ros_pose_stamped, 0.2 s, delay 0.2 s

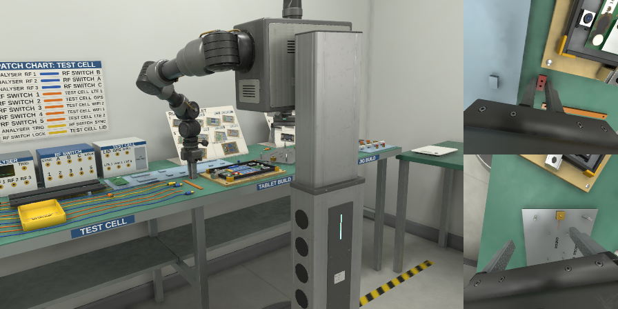R 467 -300 116, 0 0 -100, 76 65 0, 110. L 509 186 12, 0 0 -100, -100 -6 0, 20. Base. Camera -914 798 434, 85 -49 -21, -50 -86 -4
right_pose: {position: {x: 0.4675, y: -0.2997, z: 0.1159}, orientation: {x: 0.419, y: 0.908, z: 0.001, w: 0.001}}
right_gripper: {position: 0.1100}
left_pose: {position: {x: 0.5087, y: 0.1861, z: 0.0120}, orientation: {x: -0.728, y: 0.685, z: -0.001, w: 0.001}}
left_gripper: {position: 0.0195}
base: {forward: 0.0000, left: 0.0000, turn_left: 0.000}

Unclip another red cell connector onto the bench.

right_pose: {position: {x: 0.4676, y: -0.2998, z: 0.1159}, orientation: {x: 0.419, y: 0.908, z: 0.001, w: 0.001}}
left_pose: {position: {x: 0.5067, y: 0.1822, z: 0.0431}, orientation: {x: -0.729, y: 0.685, z: -0.002, w: 0.001}}
base: {forward: 0.0000, left: 0.0000, turn_left: 0.001}
